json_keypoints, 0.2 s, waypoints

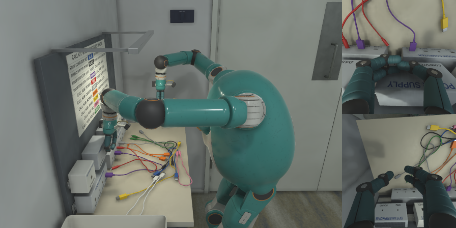R 360 -313 183, 4 0 -100, 0 100 0, 23, tips 0 -20 146, 12 19 146, -12 19 147. L 557 99 130, 11 0 -99, 1 100 0, 0, tips 0 5 128, 12 -4 130, -12 -4 130. Base. Camera 284 1058 682, 1 -93 -38, -100 -1 -1
{"right": {"points": [355.8, -312.1, 303.3, 360.3, -333.9, 183.5, 360.2, -291.3, 183.3], "thumb": [0.0, -20.3, 145.6], "index": [11.5, 19.3, 146.1], "middle": [-11.5, 19.5, 146.6]}, "left": {"points": [544.6, 98.9, 249.5, 557.3, 109.0, 130.2, 557.1, 89.0, 130.2], "thumb": [0.0, 5.2, 127.8], "index": [11.5, -3.9, 130.0], "middle": [-11.5, -3.9, 129.7]}, "base": [0.0, 0.0, 0.000]}

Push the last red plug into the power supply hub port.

{"right": {"points": [357.3, -312.5, 303.0, 361.7, -334.2, 183.1, 361.6, -291.8, 183.0], "thumb": [0.0, -20.5, 145.7], "index": [11.5, 19.4, 146.1], "middle": [-11.5, 19.4, 146.6]}, "left": {"points": [549.7, 99.1, 249.6, 562.9, 109.3, 130.3, 562.8, 89.0, 130.3], "thumb": [0.0, 4.7, 127.8], "index": [11.5, -2.9, 130.0], "middle": [-11.5, -2.9, 129.8]}}
